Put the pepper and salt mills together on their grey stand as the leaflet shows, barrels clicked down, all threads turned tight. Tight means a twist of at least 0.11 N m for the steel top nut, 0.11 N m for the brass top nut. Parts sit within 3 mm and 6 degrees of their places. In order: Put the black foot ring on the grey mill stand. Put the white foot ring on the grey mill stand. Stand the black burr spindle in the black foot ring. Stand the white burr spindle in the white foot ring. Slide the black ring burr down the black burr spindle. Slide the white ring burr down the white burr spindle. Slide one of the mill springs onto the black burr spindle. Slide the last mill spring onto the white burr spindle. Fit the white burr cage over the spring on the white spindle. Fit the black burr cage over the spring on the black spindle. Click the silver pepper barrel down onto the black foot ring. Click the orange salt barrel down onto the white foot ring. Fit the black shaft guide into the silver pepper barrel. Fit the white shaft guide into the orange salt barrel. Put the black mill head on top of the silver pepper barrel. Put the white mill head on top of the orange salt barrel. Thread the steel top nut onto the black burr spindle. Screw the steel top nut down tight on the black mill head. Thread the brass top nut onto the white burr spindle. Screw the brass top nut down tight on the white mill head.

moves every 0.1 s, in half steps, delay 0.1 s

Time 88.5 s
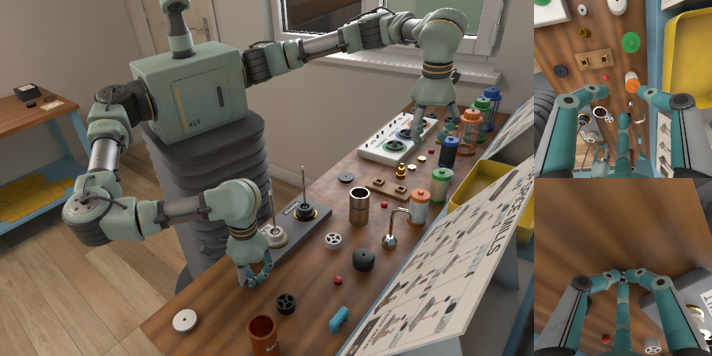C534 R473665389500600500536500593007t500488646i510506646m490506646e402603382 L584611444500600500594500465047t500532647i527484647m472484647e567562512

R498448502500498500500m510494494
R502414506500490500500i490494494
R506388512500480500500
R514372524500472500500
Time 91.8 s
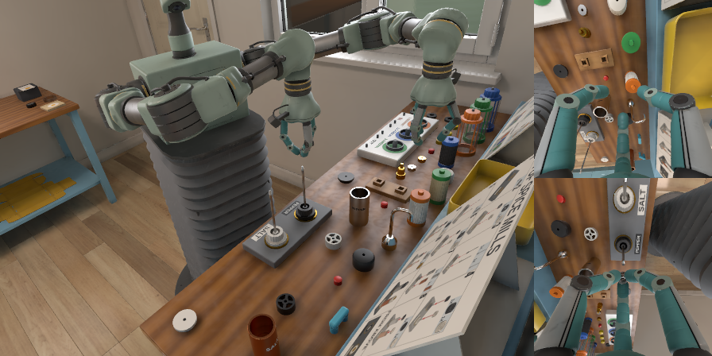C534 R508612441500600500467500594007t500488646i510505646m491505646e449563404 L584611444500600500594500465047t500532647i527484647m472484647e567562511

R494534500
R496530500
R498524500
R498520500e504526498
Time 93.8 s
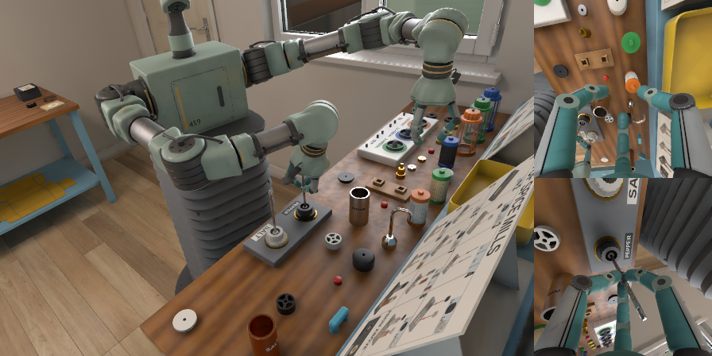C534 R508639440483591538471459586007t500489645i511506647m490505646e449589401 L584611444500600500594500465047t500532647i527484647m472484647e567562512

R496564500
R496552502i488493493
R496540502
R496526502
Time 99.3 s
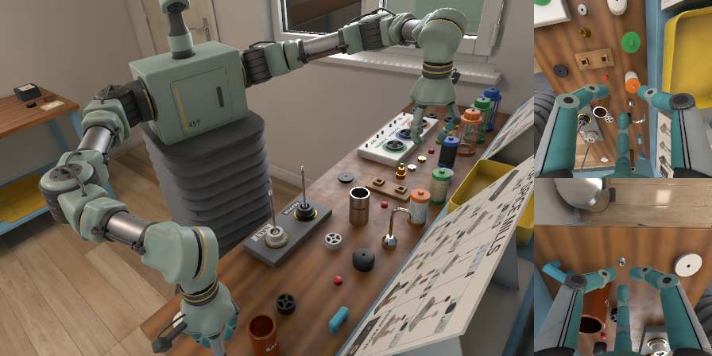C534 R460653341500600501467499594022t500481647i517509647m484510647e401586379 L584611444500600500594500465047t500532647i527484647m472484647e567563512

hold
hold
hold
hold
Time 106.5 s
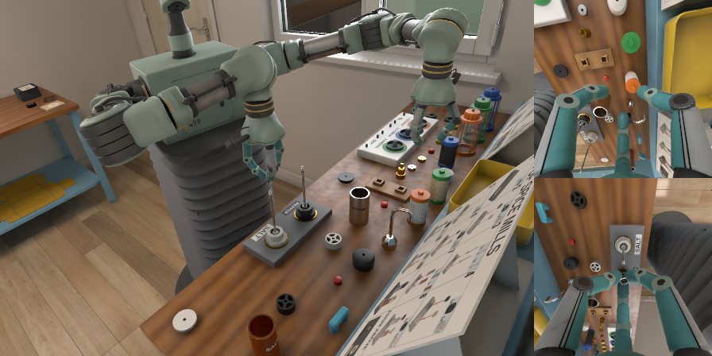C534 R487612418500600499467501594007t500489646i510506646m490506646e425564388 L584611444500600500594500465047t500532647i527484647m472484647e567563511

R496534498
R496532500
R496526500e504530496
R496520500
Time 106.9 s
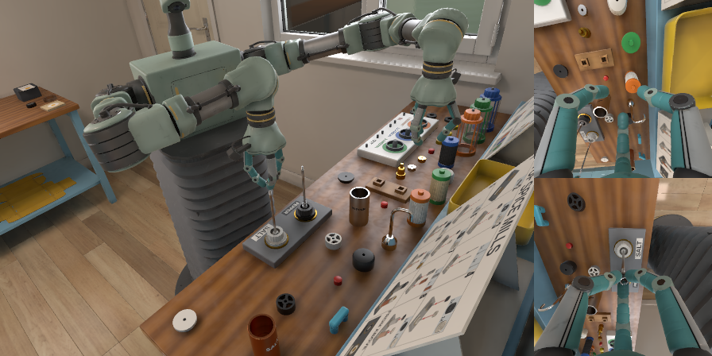C534 R487618417498600497467502594007t500489646i510506646m490506646e425566387 L584611444500600500594500465047t500532647i527484647m472484647e567563511

R498518500
R498512502
hold
hold
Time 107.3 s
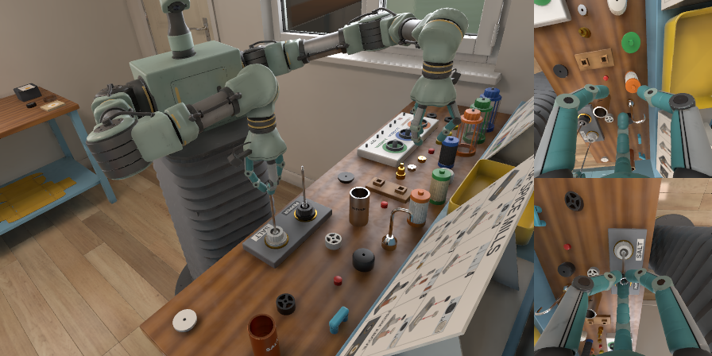C534 R487621417498600497467502594007t500489646i510506646m490506646e425570387 L584611444500600500594500465047t500532647i527484647m472484647e567563511

hold
R496498500
hold
R496508500
R498526500504500504500
R498540498514500508500i488493493m510496495
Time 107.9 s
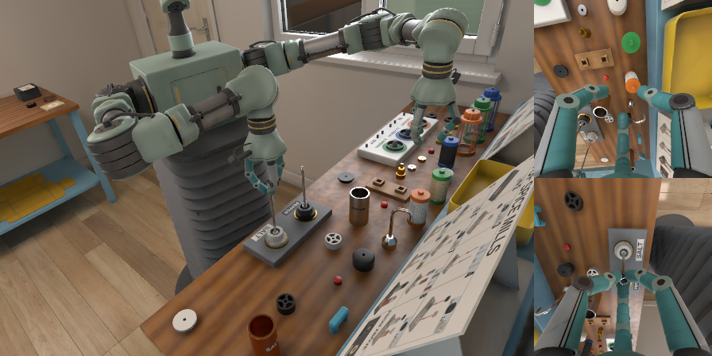C534 R487622417498600497467502594007t500489646i510506646m490506646e425570387 L584611444500600500594500465047t500532647i527484647m472484647e567563511

R500546496526500511500
R500546494536502513500
R498546494542502515500
R498546494544502515500
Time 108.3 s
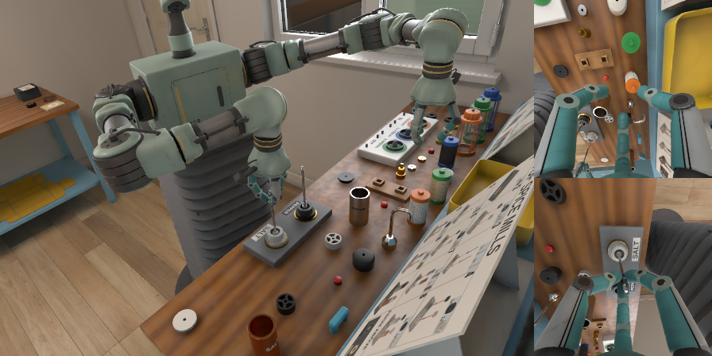C534 R487629417492599512468487594007t500489646i510506646m490506646e426577386 L584611444500600500594500465047t500532647i527484647m472484647e567563511

R500546494546500515500
R500552494542500515500
R500562496536500513500
R498568498526502509500
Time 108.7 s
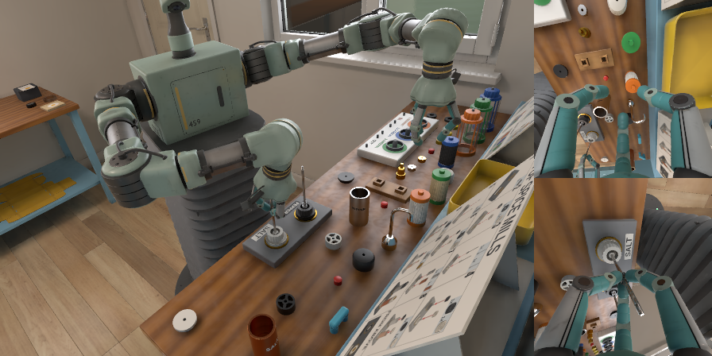C534 R487637416484592535470461587007t500490645i511507647m490507646e426585386 L584611444500600500594500465047t500532647i527484647m472484647e567563512

R496568500t501506497m510494494
R496560500506500502500
R496550502
R496534502
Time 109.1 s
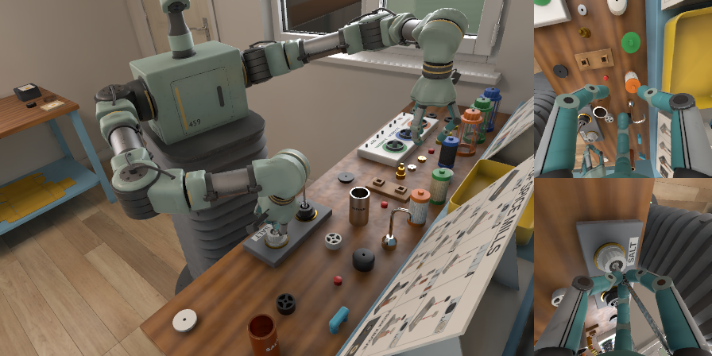C534 R487648416481588543472453584007t500491645i511507647m490507646e427593387 L584611444500600500594500465047t500532647i527484647m472484647e567563512

R496520502
Rt501505498i487492492m511494494
hold
hold
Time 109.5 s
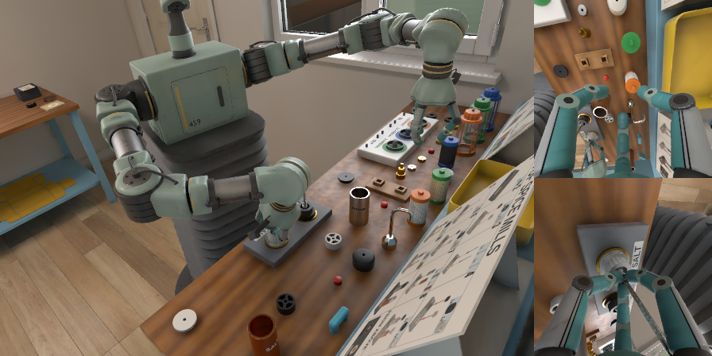C534 R487651416481588543472453584007t500490645i511507647m490507646e427596388 L584611444500600500594500465047t500532647i527484647m472484647e567563512

hold
Rt500504499i490494495m509496496 L474508491t500501500i501499500m499499500
Rt500501499i497498498m503499498 L450520479502502502500
Rt500499500i501500500m499500500 L419534464504506508500
R496494500t500498500i502501500m498501500 L399544454504508512500
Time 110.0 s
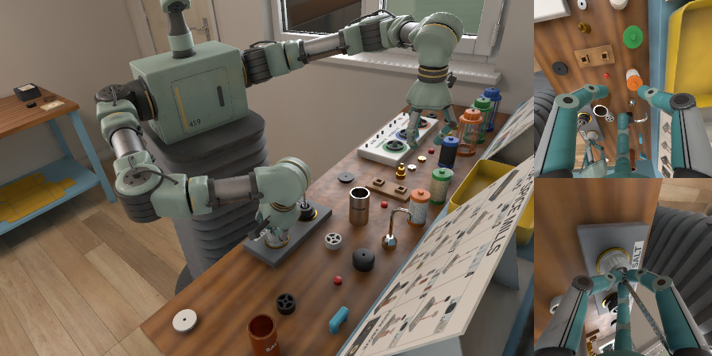C534 R487651416481588543472453584008t500490645i511507647m489507647e427596388 L580613442499600501593501464049t500533647i528484647m472484647e567564511

R500484494t500497500i502501500m497502500 L385550448506510514500
R504468486t500496500i503502500m497502500 L381552446506510514500
R510442476 L379552444506510514500
R513418466t500497501 L381554446506510514500
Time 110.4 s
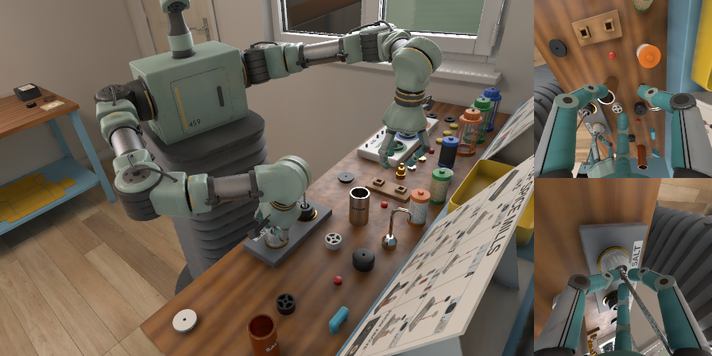C534 R487649415481588543472453584015t500486645i514509647m486509647e428595388 L562622433492600504591509459050t500533647i528483647m471484647e566569503

R511392466t500497501m499500500 L381558446506510516500
R503380464498500500500i500500499 L383562448508510516500
R481388446492500496500 L385566448508510514500
R460406421484500492500 L389572450508510514500
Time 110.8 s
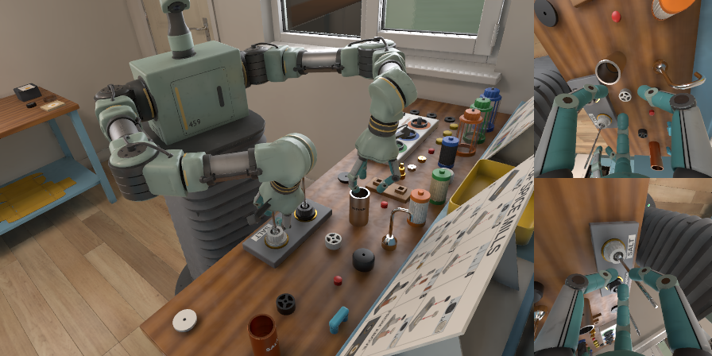C534 R489632409481588543472453584019t500483646i515510647m485509647e430583388 L543632425484598509587518455050t500533647i528483647m471484647e562576491

R442426401478500490500 L399580454506508512500
R434438391474500488500e428444479 L411584460506508512500
R432444387472500487500e428454481 L437578473
R432446387472500487500e428456485 L460566483
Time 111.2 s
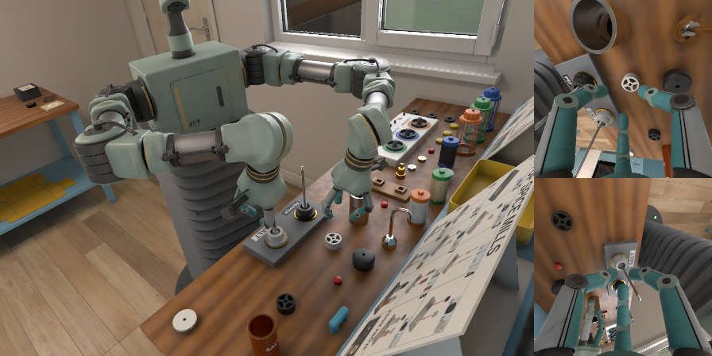C534 R481621393487594532470465589019t500482646i515509646m485509647e421571385 L527645417478596514583526451050t500533647i528483647m471484647e556585479

R432448387472500489500 L480546494
R432450389472500489500 L492530500
R432454387472500487500 L496516502
R432458385472500487500
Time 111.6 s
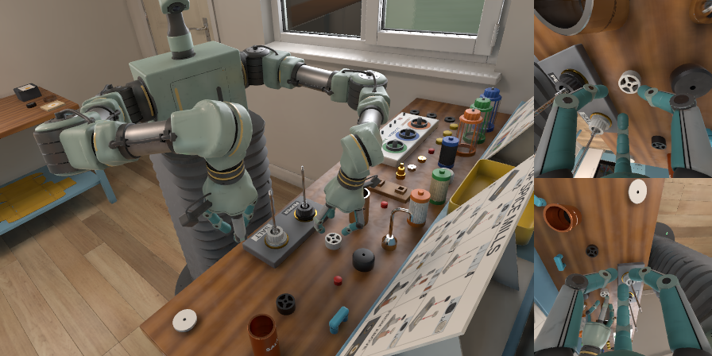C534 R470613373493598517468482593019t500482646i515509646m485509647e408563383 L523653416477596515583528451050t500533647i528483647m471484647e553592476

R432466385472500487500
R434476391474500489500
R446496413
R461510439
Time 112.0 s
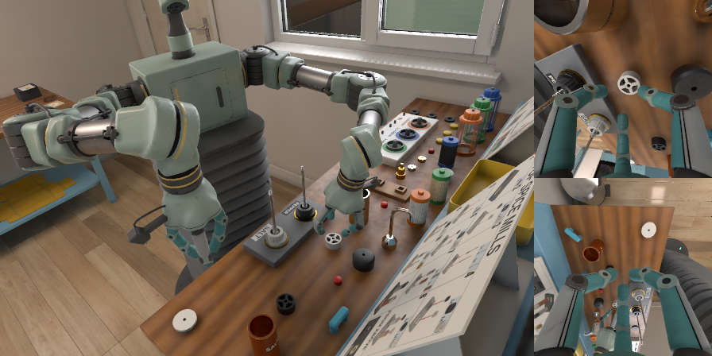C534 R460608354500600502467498594019t500482646i515509646m485509647e397559382 L523654416477596515583527451050t500533647i528483647m471484647e553592476

R481518468
R490518486498500500500
hold
R500504502
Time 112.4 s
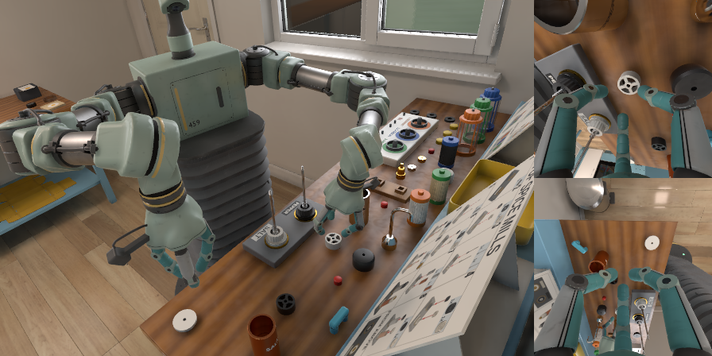C534 R456611348501600500467500595019t500482646i515509646m485509647e394561381 L523654416477596515583527451050t500533647i528483647m471484647e553592476

R500500504
hold
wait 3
R500498506 L502498504
R502496506
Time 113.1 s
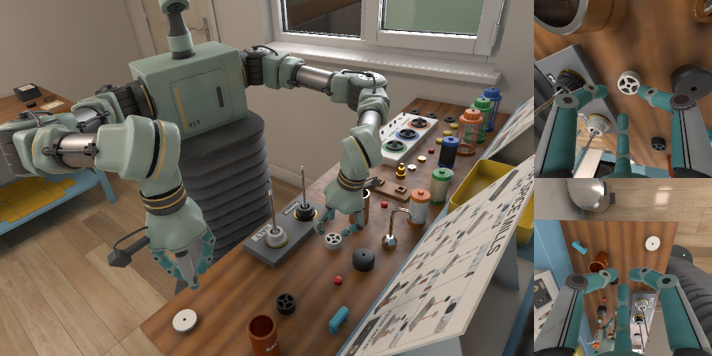C534 R456611348501600500467500595019t500482647i515509646m485509647e393561381 L523654416477596515583527451050t500533647i528483647m471484647e553592476

hold
hold
hold
hold
L500516504
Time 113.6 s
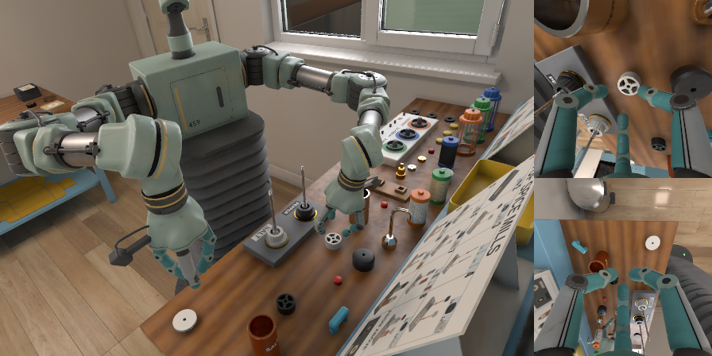C534 R456611348501600500467500595019t500482646i515509646m485509647e394561381 L523654416477596515583527451050t500533647i528483647m471484647e553592476

L502532504498500502500
L502548504
L502550504
L500542502
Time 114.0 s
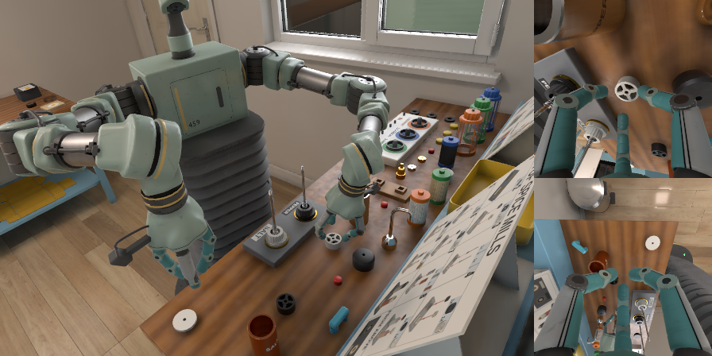C534 R456611348501600500467500595019t500482646i515509646m485509647e394561381 L524659416476596514583528451050t500533647i528483647m471484647e553595477

L498532502
L498518502
hold
hold
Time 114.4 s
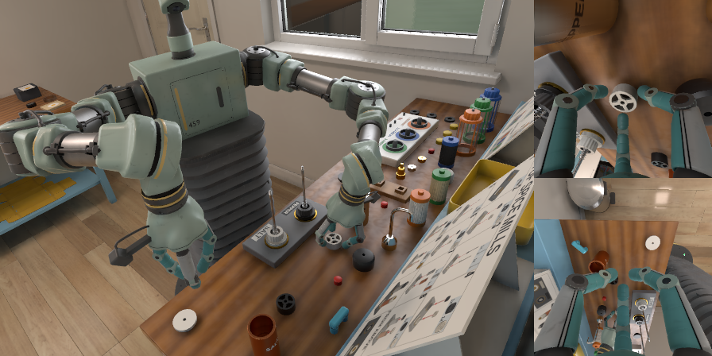C534 R456611348501600500467500594019t500482646i515509646m485509647e394561381 L524664416476596514583528451049t500532646i528483647m471484647e553599477

L498502504
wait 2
Lt500496501i495503500m505503500
hold
Lt500496500i495503499
Lt500495500i495503500m505503500
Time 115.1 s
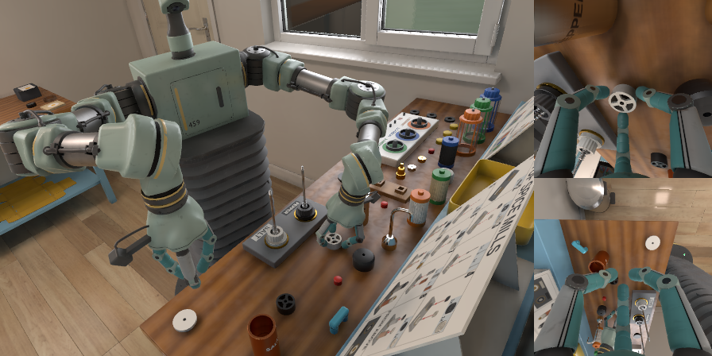C534 R456611348501600500467500595019t500482646i515509646m485509647e394561381 L524665416477596514583527451042t500528647i525485647m474485647e553599477

Lt500498499i496502499m503502499
Lt500495498i492505497m507504497
Lt500492497i488507495m512507495
Lt500491497i488507495
L498486502
